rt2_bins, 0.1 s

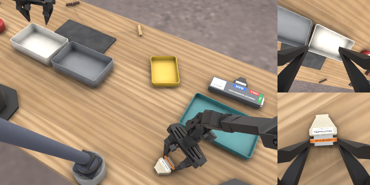R 132 -228 12, -37 27 -89, 59 81 0, 53. L 382 421 191, -7 7 -99, -22 97 9, 66. Camera -227 -267 838, 55 24 -80, 41 -91 0

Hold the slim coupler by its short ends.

0 128 128 128 128 128 128 88 123 110 123 125 133 145 0
